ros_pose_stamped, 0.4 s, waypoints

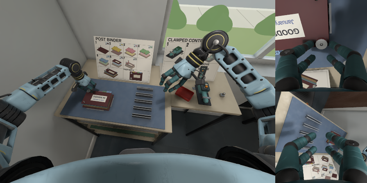R 390 -146 275, -19 54 -82, -27 78 57, 19, tips 19 -18 131, 19 18 131, -19 18 131, -19 -18 131. L 543 309 69, 7 -3 -100, 31 95 0, 31, tips 18 24 131, 19 -23 131, -19 -21 130, -19 22 130. Base. Camera 124 -3 651, 54 -2 -84, -5 -100 0
right_pose: {position: {x: 0.3900, y: -0.1457, z: 0.2747}, orientation: {x: 0.160, y: -0.941, z: -0.293, w: 0.050}}
right_gripper: {position: 0.0195}
right_thumb: {thumb_x: 0.0186, thumb_y: -0.0180, thumb_z: 0.1311}
right_index: {index_x: 0.0186, index_y: 0.0177, index_z: 0.1313}
right_middle: {middle_x: -0.0186, middle_y: 0.0178, middle_z: 0.1307}
right_ring: {ring_x: -0.0186, ring_y: -0.0183, ring_z: 0.1308}
left_pose: {position: {x: 0.5428, y: 0.3087, z: 0.0685}, orientation: {x: 0.157, y: 0.987, z: -0.008, w: 0.038}}
left_gripper: {position: 0.0314}
left_thumb: {thumb_x: 0.0182, thumb_y: 0.0242, thumb_z: 0.1311}
left_index: {index_x: 0.0186, index_y: -0.0235, index_z: 0.1312}
left_middle: {middle_x: -0.0186, middle_y: -0.0213, middle_z: 0.1303}
left_ring: {ring_x: -0.0186, ring_y: 0.0216, ring_z: 0.1305}
base: {forward: 0.0000, left: 0.0000, turn_left: 0.000}

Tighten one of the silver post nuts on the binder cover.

right_pose: {position: {x: 0.3899, y: -0.1458, z: 0.2748}, orientation: {x: 0.160, y: -0.941, z: -0.293, w: 0.049}}
right_gripper: {position: 0.0194}
right_thumb: {thumb_x: 0.0186, thumb_y: -0.0179, thumb_z: 0.1311}
right_index: {index_x: 0.0186, index_y: 0.0176, index_z: 0.1314}
right_middle: {middle_x: -0.0186, middle_y: 0.0179, middle_z: 0.1306}
right_ring: {ring_x: -0.0186, ring_y: -0.0184, ring_z: 0.1308}
left_pose: {position: {x: 0.5393, y: 0.3272, z: 0.0693}, orientation: {x: -0.373, y: 0.927, z: 0.016, w: 0.037}}
left_gripper: {position: 0.0311}
left_thumb: {thumb_x: 0.0182, thumb_y: 0.0239, thumb_z: 0.1311}
left_index: {index_x: 0.0186, index_y: -0.0241, index_z: 0.1312}
left_middle: {middle_x: -0.0186, middle_y: -0.0231, middle_z: 0.1310}
left_ring: {ring_x: -0.0186, ring_y: 0.0228, ring_z: 0.1307}
base: {forward: 0.0000, left: -0.0002, turn_left: 0.000}
